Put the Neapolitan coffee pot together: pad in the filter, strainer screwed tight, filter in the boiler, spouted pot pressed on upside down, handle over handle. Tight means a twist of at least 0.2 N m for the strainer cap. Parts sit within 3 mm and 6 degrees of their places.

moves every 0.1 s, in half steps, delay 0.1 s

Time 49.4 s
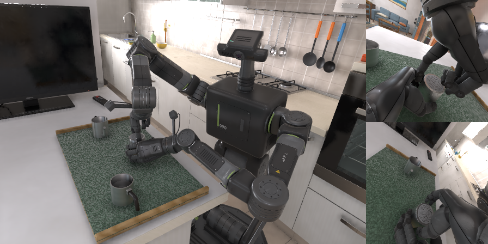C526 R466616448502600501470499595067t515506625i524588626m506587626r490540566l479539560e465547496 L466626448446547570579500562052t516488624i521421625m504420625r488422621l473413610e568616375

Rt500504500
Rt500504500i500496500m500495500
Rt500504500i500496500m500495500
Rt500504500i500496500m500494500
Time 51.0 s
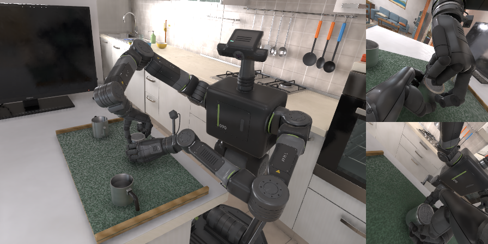C526 R466616448501600500573499569052t512512624i524578625m506579625r490540559l479540553e461551500 L466626448446547570579500561052t515487624i521422625m504420625r488421622l473413610e568615375

R503496500500530500500t508537491i498483497m500479494r500501498l500501498e483522519
R503496500500530500500
R502496501500528500500t510537491
R502496501500518500500t511537491r499502499l500501499
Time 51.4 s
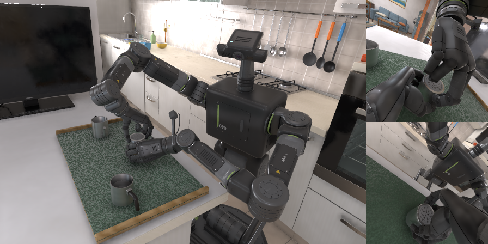C526 R466616448501600501585499552052t510512624i524578625m507580625r491541557l479541551e458554504 L466626447446547570579500561051t514487624i521422626m504420625r488421622l473413610e568616375

R503496500500508500500
hold
Rt511538490r500501500
hold
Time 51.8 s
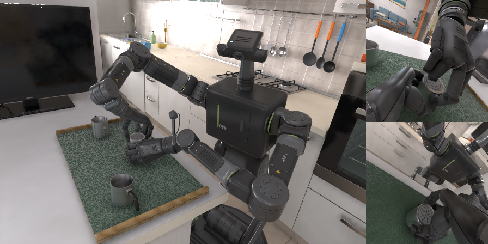C526 R466616448501600500588499548052t512512624i524578625m507580625r490542556l478542551e458554506 L466626448446547570579500561051t514487624i521422626m504420625r488421622l473413610e568615375

hold
hold
R502494501t511538490
hold
hold
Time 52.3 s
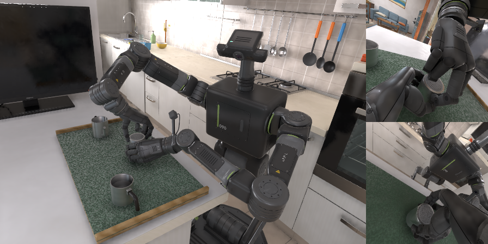C526 R466616448501600500588499548052t513512624i524578625m507580625r490543556l478542551e458554506 L466626448446547570579500561051t514487624i521422626m504420625r488421622l473413610e568615375

hold
R503496500502514501500e493510510 Lt504464491r500506499
R503496500502526501500e485520519
R502496501500530500500
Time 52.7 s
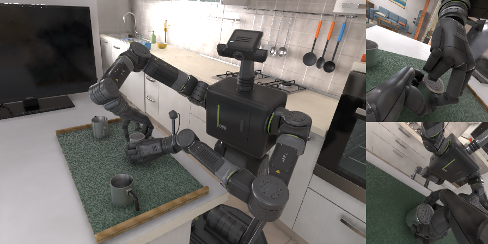C526 R466616448501600501589499545052t515512624i524578625m507580625r490543556l478542551e457555506 L466626448446547570579500561051t514487624i521422626m504420625r488421622l473413610e568615375

R502496501500530500500
R503496500499530502500e493506525
R503496500499532502500e488516529
R503496500500532500500t512537490m498477493
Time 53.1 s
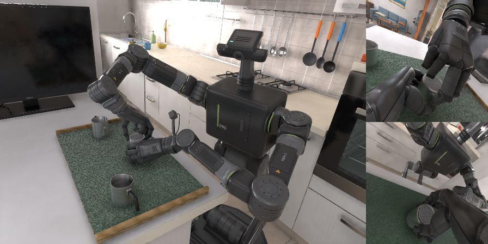C526 R466616448501600501596499526051t513513624i524578625m507580626r490543556l478542551e455557511 L466626448447547570580500560051t514487624i521422626m505419625r488420621l473413610e568615375

R500498503502532501500 Lt504464490i499520496m500515497
R500498503500530503500e494512528
R500498503500530503500
R498500503502530501500e494514528
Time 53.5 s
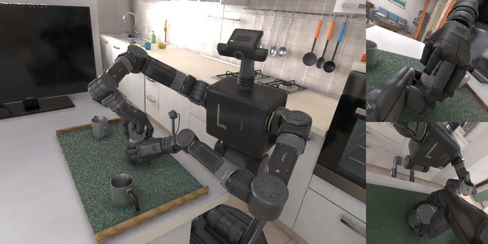C526 R467616447501600500600499505051t516513624i524578625m506580625r490543556l478542551e453560517 L466626448446547570580500561045t515483624i521426625m505422625r488420621l473413610e567615375

R499500502500530503500t503533491
R497502500500530503500t497527492m500475492 Lt500467491r501508499
R497502498500530503500t492523493i499485497m500470491
R497502498500530503500t492521493 Lt497469491i500521495m500513496r501508499
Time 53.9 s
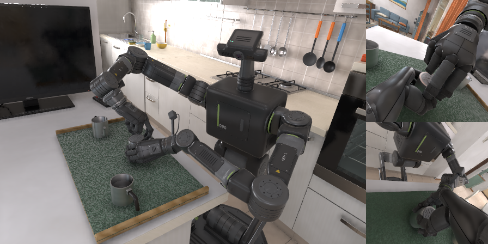C526 R467615448502600501599498484030t527529622i523570624m506579625r490543556l478542551e453562523 L465626447446547570579500561042t520481624i521424625m504422625r488421621l473413610e568616375

R495504496499528504500t492520493i499488497m499476494
R492504497499518504500t493520492i499490497m499475493e499506514 Lt493470491
Rt494515494i499491498m498475493e496510505 Lt497469490i500521496m500512497r500505500
R491506495500504503500i499492498m498474492
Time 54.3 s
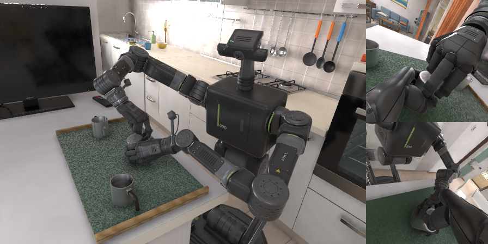C526 R468615448502600500595498468005t525546617i522559622m507574625r490543556l478542551e453562528 L465626447446547570579499562042t522479624i520423625m504421625r488421621l473413610e568615375

Rt494508497i499491497m498473491
R491508495502506504500
R489508494501518506500m498474491
R488508496501530506500
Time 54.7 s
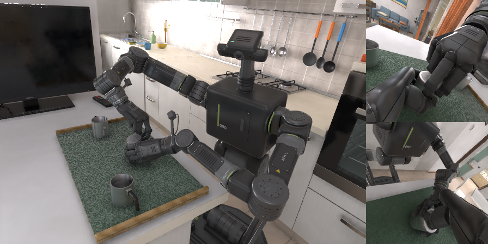C526 R468615448503600501594498466001t525549617i522557623m508572626r490543556l478542551e452563528 L465626447446547570579499562042t523478623i520422625m504421626r487420622l473413610e567615375

R488508499499536504500e498516532
R488508496500540503500e498518532
R488510496502540504500
R486510495501540506500
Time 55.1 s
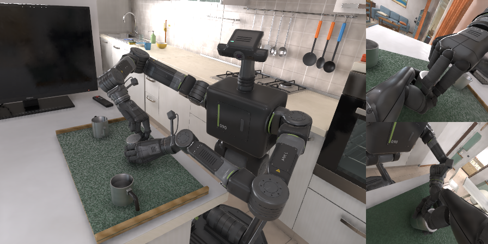C526 R468615448503600500584498446000t523549617i522558623m510572626r490543556l478542551e453565534 L465626447446547570579499562041t523477623i520421625m504421626r487420622l473413610e567615375

R485510496501532506500
R482510497501522506500
R482510497501518506500e500506510
R484512495501518506500e498510509
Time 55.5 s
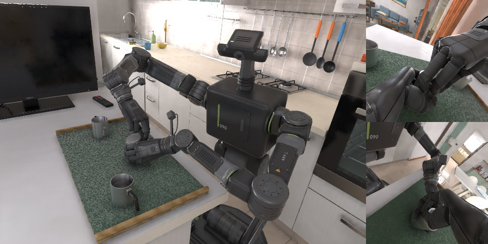C526 R469614448503600500572498431000t521550617i522558623m511571626r490543556l478542551e454565539 L465627447446547570579499561041t523476623i520420625m504421626r487420622l473413610e567615375

R482512497502518507500e498510509
R481512495502516507500
hold
hold
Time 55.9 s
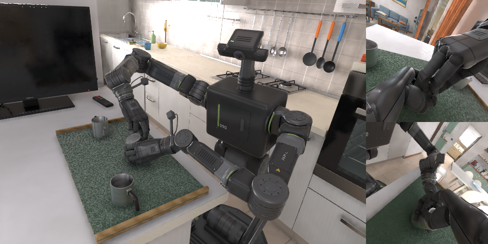C526 R469614448503600500566498425000t521550617i522558623m511571626r490543556l478542551e453566540 L465627447447547570579498561041t523476623i520420625m504421626r487420622l473413610e567615375

R501498498500500500500 L501498498500500500500
hold
Rt497507496i499492497
Rm498487494
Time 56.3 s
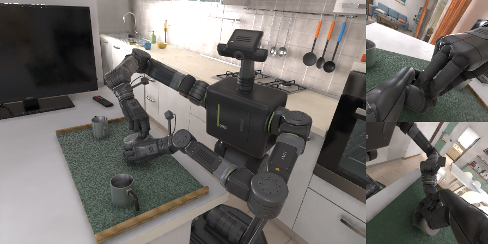C526 R470614448505600500567496426000t521550617i522558623m507560624r490543556l478542551e453566540 L464627447448547571580497560038t522476623i521421625m504424625r487423622l473413610e567614375

Rt497510494i499488496m498483493 Lm501508498r500504499
Rt497508496i499489497m498483494r500501499
Rt496501500i500493499m498487496r500501498l500501499
Rt496494502i500497500m498491497l500501498
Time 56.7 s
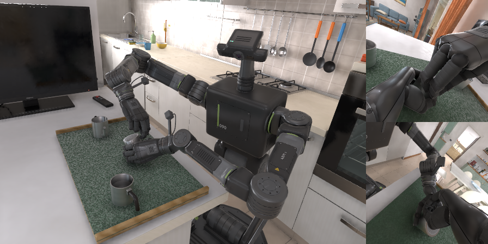C526 R470613448505600500566497425000t520551616i522558624m508559624r490543556l478542551e454566540 L464627447447547571579497561038t522476623i521421625m504424625r487423621l473413610e567614375

Rt496487505i501500501m498494499r499501498
Rt496485505i501503501m499495499r499500500l500500501
Rt498494503i501501501m499493498r500499503l501499503
Rt501512495i499493497m498486494r500498504l501498504
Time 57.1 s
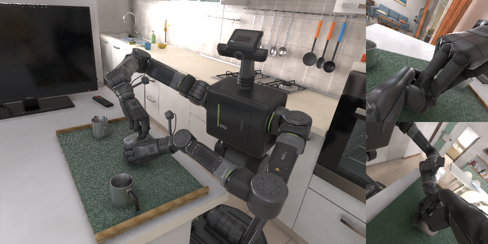C526 R470613448505600500566497425006t516539621i523558625m508561626r490544554l478543549e454566541 L464627446447547571579497561038t522476623i521421625m504424625r487423621l473413610e567614375

Rt503527488i498485494m497480490r500499502l501499502
R497506500t503522490i498489495m497482491r500500501 Lt498472491
R502502501t500495502i500508502m499500498r500500502l501500502
R504494501500498503500t500466508i502525504m501525501r500497504l500499503
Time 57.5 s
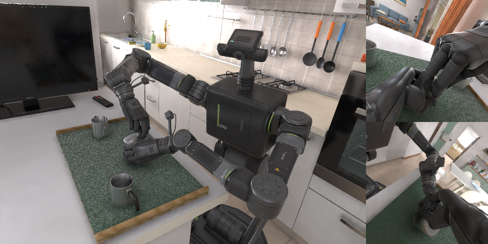C526 R470613448505600500566497425000t515551617i523554624m507558625r490542558l478541552e454566541 L464627447447547571579497561038t522476623i521421625m504424625r487423621l473413610e567614375

R506482502500490503500t499454507i503539502m500531501r500499505l501498506
R506470502500480503500t499454503i500531500m498526500r500500504l500499505
R502466504499472502500t500474499i500518498m499519498r500500504 Lt502473491i499518497m500506500r500504500
R498470503497454500500t500490499i498507498m499512498r500500502l500500502
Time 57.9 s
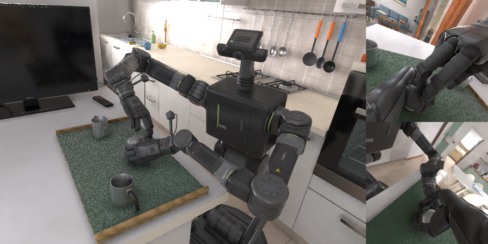C526 R471610448503600500571498430067t515507625i525590627m507587626r490541563l479539558e454565539 L465627446447547571579498561029t519472622i521427624m505429624r487424621l472412610e567614375

R499484502497426500500i499502499m500504499r500500502 Lt504474491m499504499r500504500
R501494498497402500500r500500501 Lr500505499
R504500498497394500500e493494401
R504500501496392502500
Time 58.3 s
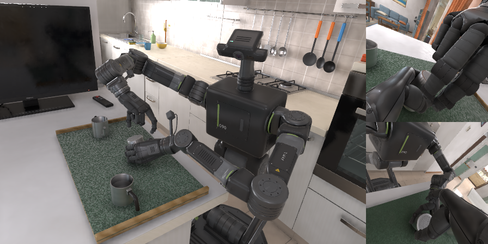C526 R470606449503600499596497474085t515497624i523596625m506597625r490541566l479539560e451565527 L464627447447547570579498561028t520472622i520427624m504431624r487426622l472412610e567615375

R504498501494392501500
R504498501496392499500
R503500500496392502500e522474426 Lt504473490i500519496
R503500500496392502500e549424437
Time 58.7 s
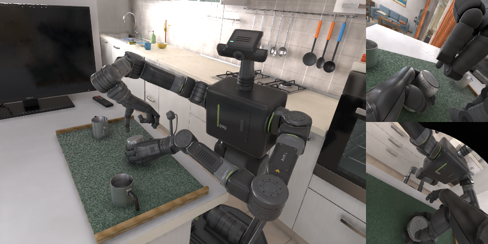C526 R470606449505600498586497551085t515497624i523596625m506597625r490540566l479539560e452565509 L464627447447547570579498561028t520472622i520427624m504432624r487427621l472412610e567615375

R504496501496392502500e564404453
R503496502496392502500e558422467
R502496501496392502500e542448482
R500498500496392502500e535456497
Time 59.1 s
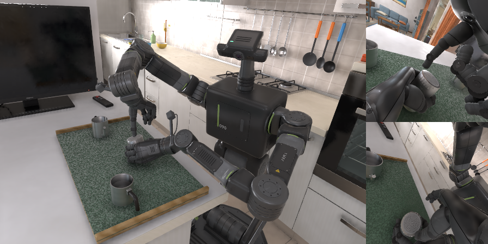C526 R470606449506600498523501597085t515497624i523596625m506597625r490540566l479539560e463549499 L465626446447547570579498561027t522472622i520428624m504432624r487427621l472412610e567615375

R502498501494394501500e522468514
R503498500494392501500
R503498500494392501500e490500543
R502498501494394501500
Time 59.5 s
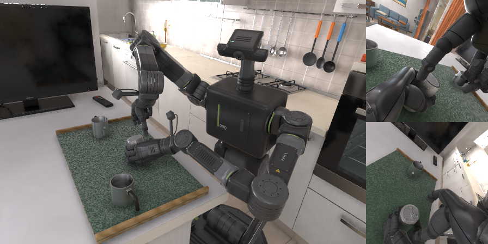C526 R470606449507600499445504584085t515497624i523596625m506597625r490540566l479539560e467542502 L465627446447547570579498561027t522472622i520428624m504432624r487427621l472412610e567615375

R503498502494392501500e477514566
R504498501494394501500
R504498501494392501500e471534584
R503498500494392501500
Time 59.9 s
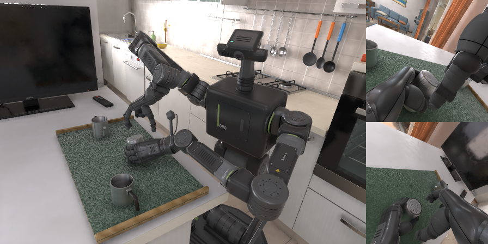C526 R470606449507600500402506519085t515497624i523596625m506597625r490540566l479539560e462545516 L465626447447547570579498561027t522472622i520428624m504432624r487427621l472412610e567614375

R503498500494394501500
R502498501496410499500
R502498501497450500500 Lt503474491m500501500
R503498500
